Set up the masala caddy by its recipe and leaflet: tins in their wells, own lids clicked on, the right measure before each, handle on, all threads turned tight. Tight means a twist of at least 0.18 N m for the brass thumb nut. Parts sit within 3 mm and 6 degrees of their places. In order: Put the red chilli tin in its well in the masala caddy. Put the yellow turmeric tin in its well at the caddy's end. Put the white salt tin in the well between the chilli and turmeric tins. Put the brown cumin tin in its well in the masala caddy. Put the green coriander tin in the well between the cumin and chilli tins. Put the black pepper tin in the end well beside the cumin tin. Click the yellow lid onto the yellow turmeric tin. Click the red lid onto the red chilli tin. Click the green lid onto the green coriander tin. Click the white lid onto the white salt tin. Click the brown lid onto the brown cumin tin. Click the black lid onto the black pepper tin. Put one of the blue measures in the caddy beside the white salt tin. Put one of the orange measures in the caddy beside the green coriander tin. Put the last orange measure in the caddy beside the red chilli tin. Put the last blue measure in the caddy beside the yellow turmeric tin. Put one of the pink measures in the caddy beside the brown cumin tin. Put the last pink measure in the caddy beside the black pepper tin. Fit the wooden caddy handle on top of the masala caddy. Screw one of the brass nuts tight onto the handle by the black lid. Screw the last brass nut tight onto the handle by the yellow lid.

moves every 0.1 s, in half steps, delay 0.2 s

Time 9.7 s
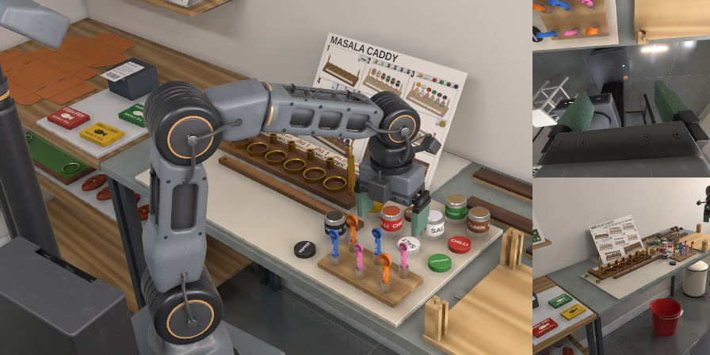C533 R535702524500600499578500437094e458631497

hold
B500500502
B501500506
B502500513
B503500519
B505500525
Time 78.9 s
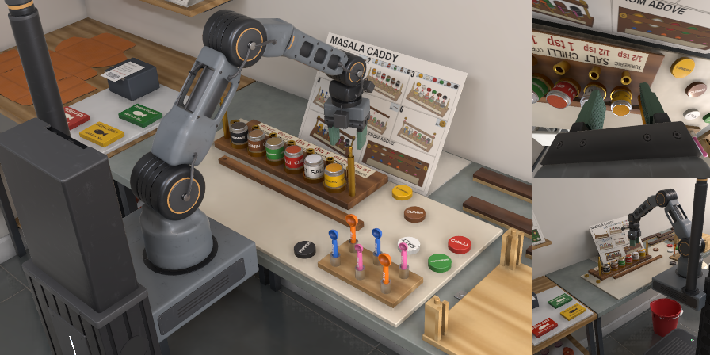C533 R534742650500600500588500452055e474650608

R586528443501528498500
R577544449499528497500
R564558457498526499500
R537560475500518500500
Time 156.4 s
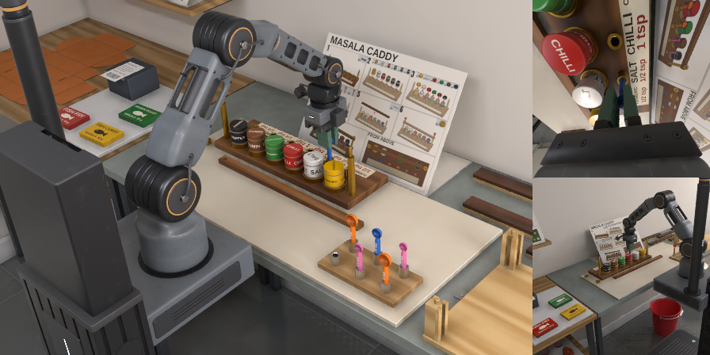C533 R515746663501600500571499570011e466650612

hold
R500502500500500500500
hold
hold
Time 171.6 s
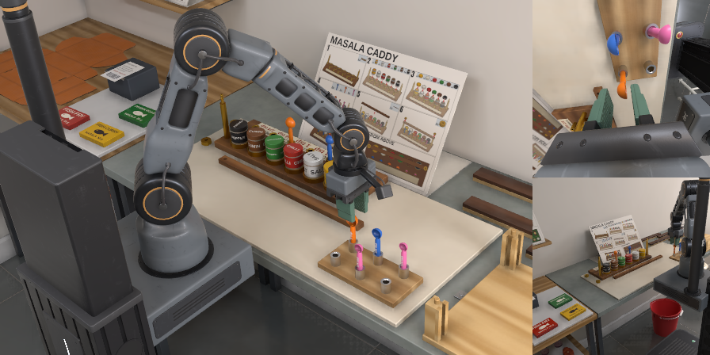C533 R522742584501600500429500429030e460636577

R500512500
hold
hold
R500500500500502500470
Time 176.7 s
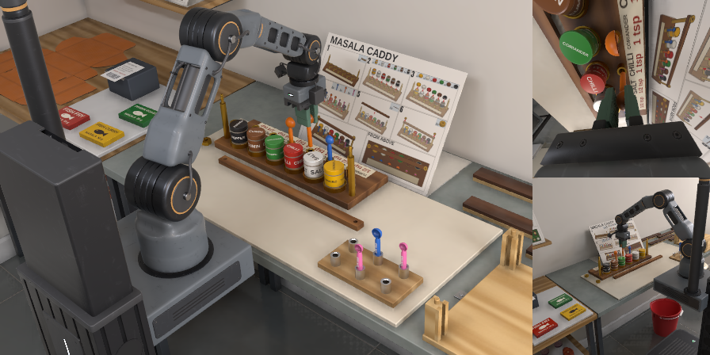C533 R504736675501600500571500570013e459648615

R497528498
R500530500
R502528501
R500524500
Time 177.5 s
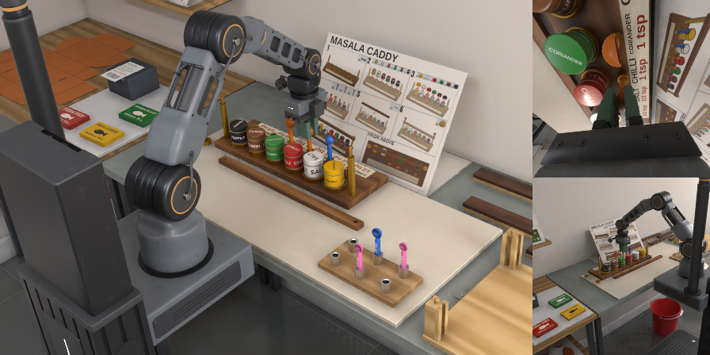C533 R504745675501600500571500570013e461650617

R500502500500500500517
hold
hold
hold
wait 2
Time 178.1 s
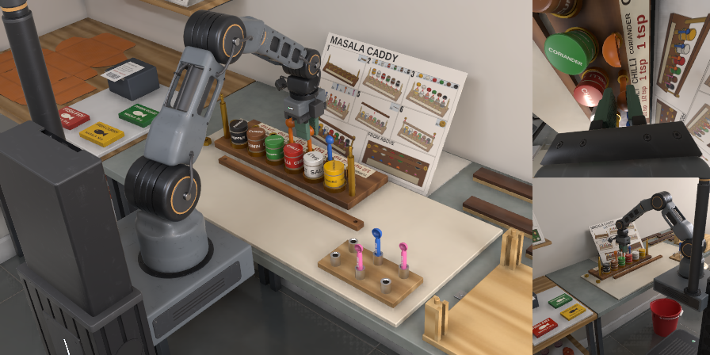C533 R504745675501600500571499570028e461650617

hold
hold
hold
R501472498
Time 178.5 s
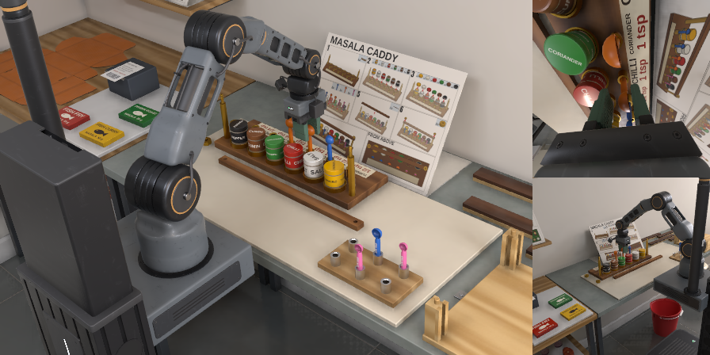C533 R504745675501600500571499570030e461650617

R501446491
R503444461
R506460429
R508478404
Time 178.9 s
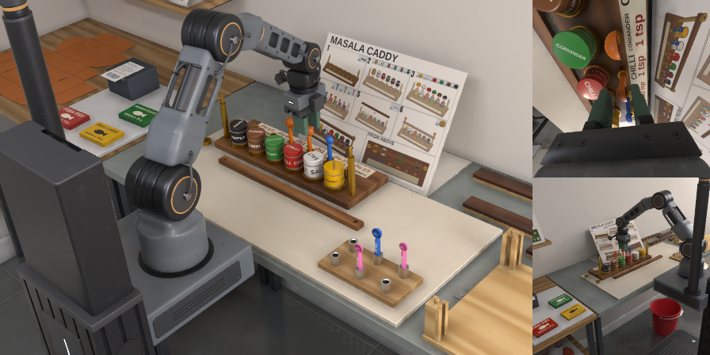C533 R504738673501600500571499570030e459646612

R510494395
R510500395
R511500393
R514500393
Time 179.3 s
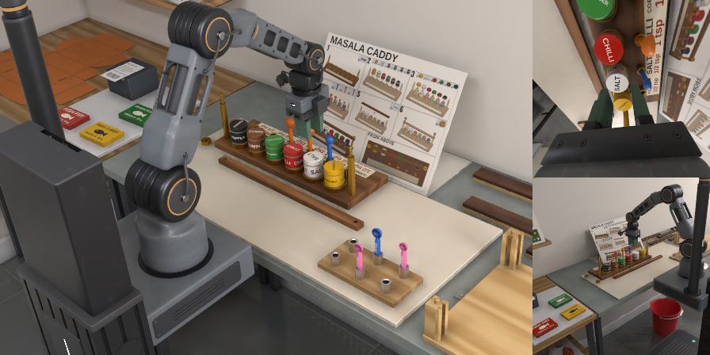C533 R506734649501600500571499570030e455638599

R518502393
R524502395
R529502396
R533500396
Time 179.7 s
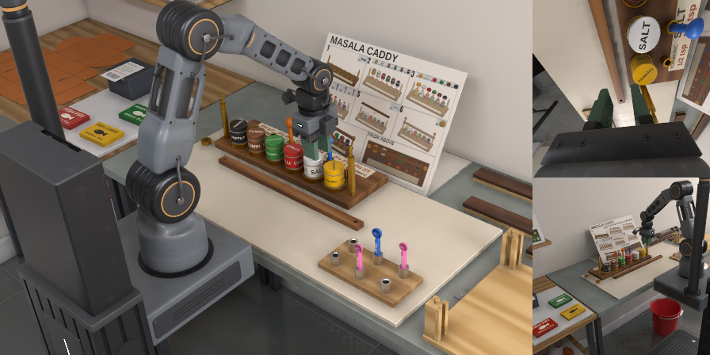C533 R509734628501600501571499570030e452634588

R537500397
R544502399
R547502404
R550500403
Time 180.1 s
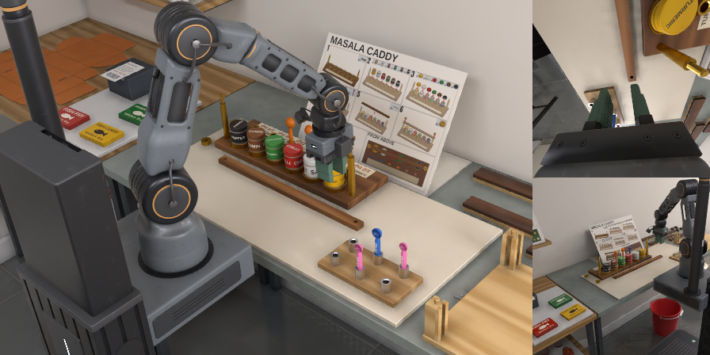C533 R516734606500600501571499570030e453633582

R552500404498498499500
R552502407
R550504411
R537510433
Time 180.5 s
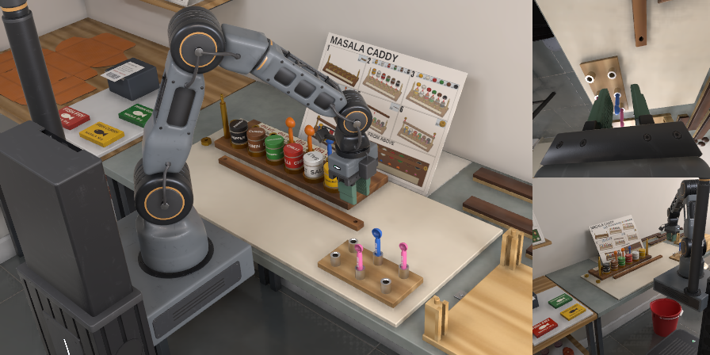C533 R527734585500600501571499571030e459635576

R523516460
R510514482
R503506495
hold
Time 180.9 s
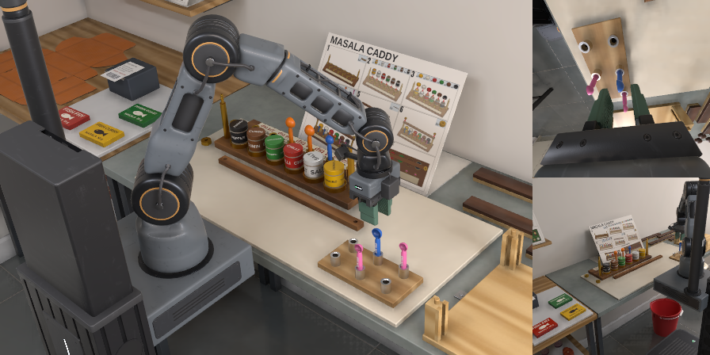C533 R534736572500600501571499571030e465638573

hold
R500500500
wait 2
R498516499
R498530499
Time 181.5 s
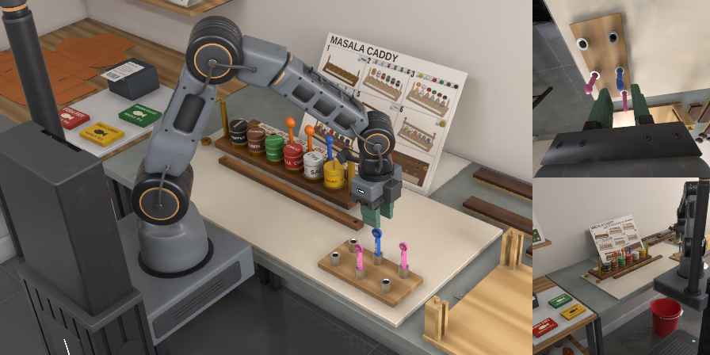C533 R534737572501600500571499571030e465638573

R499536497
R500534500
R500528500
R500522500
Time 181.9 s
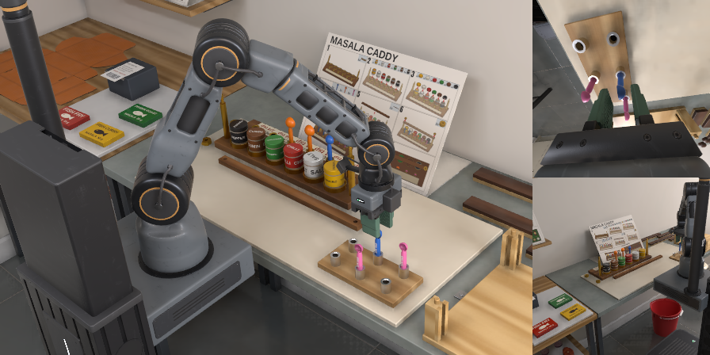C533 R534745572501600500571499571030e468640573

R500512500
R500504500
hold
hold
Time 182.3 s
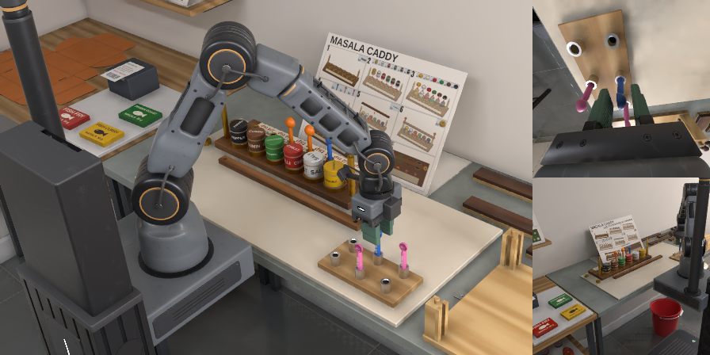C533 R534747572501600500571499571030e470641573

R500500500499500502470
hold
hold
hold
hold
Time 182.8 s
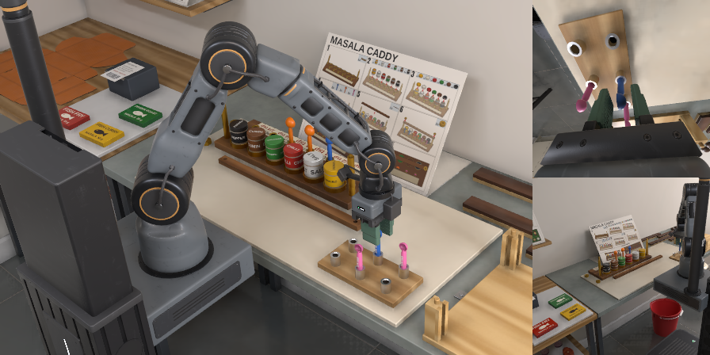C533 R534747572500600500571500571024e470641573

hold
hold
hold
R500490500
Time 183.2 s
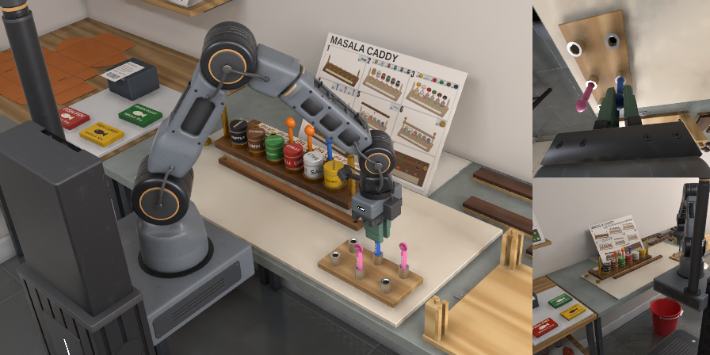C533 R534747572500600500571500571011e470641573

R500470500
R501456503501502498500
R502450508500506500500
R505462521500520500500
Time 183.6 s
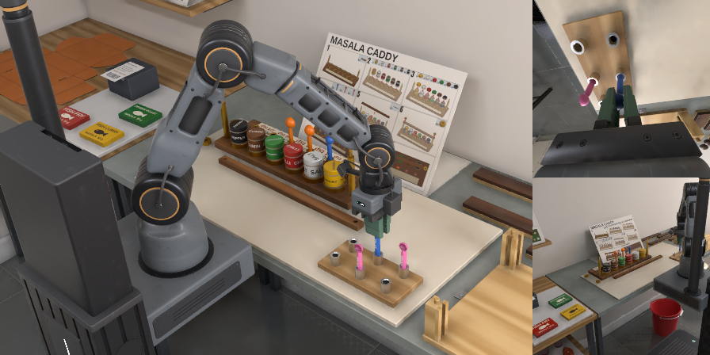C533 R534741572501600500571499570011e467639573

R511480540500544500500
R516494555500560500500
R517498560502566501500
R517498560502566501500
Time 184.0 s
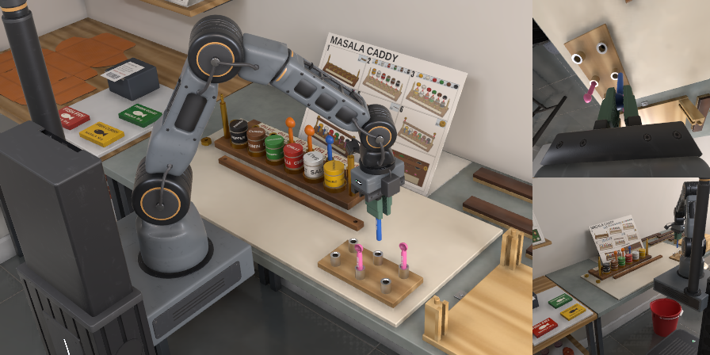C533 R536736582501600499592500540011e466638576

R518498559502564501500
R517500560501566498500
R517500560501568498500
R517498563502566501500
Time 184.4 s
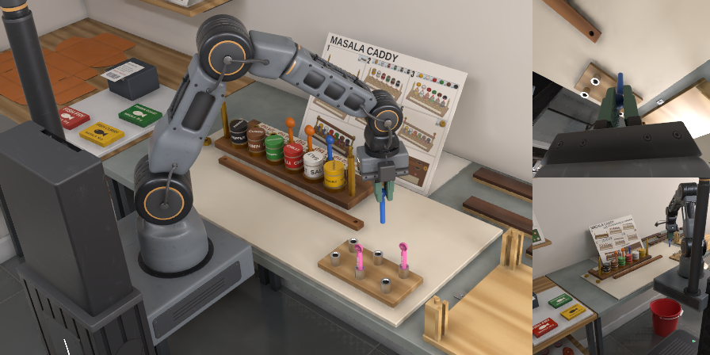C533 R540735595501600499599499490011e469640581

R518498566502564501500
R518498569503566499500
R516498572503566499500
R514500571500566500500
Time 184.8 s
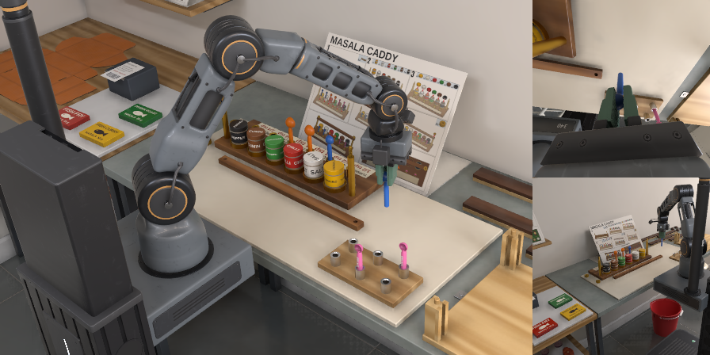C533 R544735608500600500585499448011e473644587

R511500568500566500500
R506498565502566501500
R502498560503566499500
R497498554503566499500
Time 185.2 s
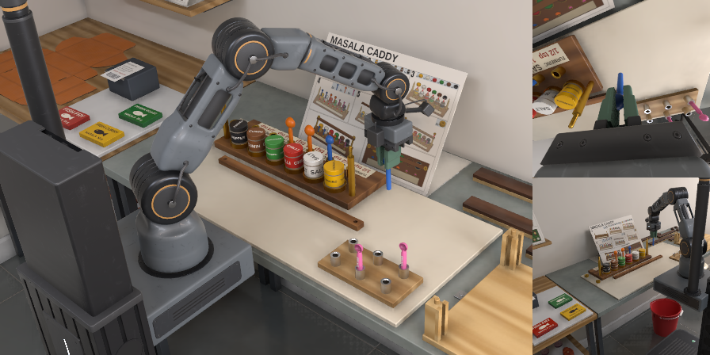C533 R546735625500600500544499410011e476648594

R492498550502566501500
R487498550500566500500
R480500550500566500500
R470500550502566501500
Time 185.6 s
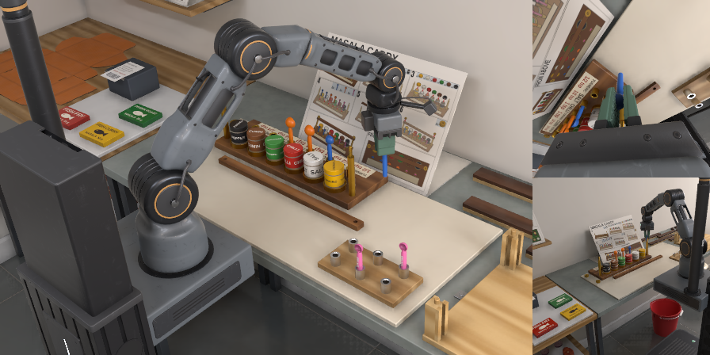C533 R545734635501600500501500400011e476650599

R461500546502564501500
R448498547502566501500
R438498547500564500500
R445504540500552500500
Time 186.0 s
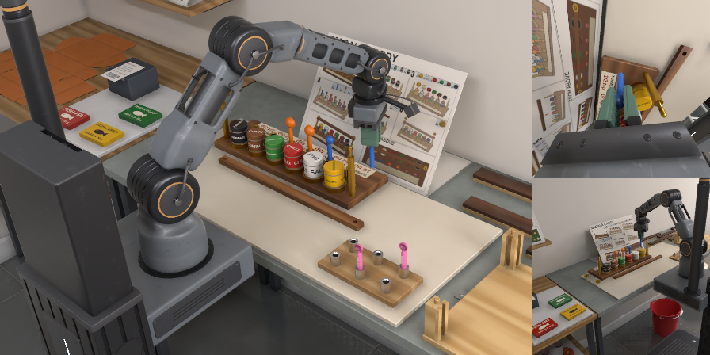C533 R534734647500600500447500415011e472649603

R465514527502534501500
R484514513502518501500
R495508504
hold
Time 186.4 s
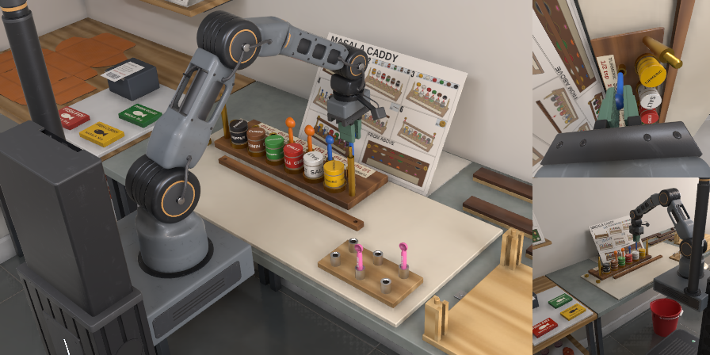C533 R527737652500600500429500430011e469647605

hold
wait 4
R498510499
R497520498
R498526499
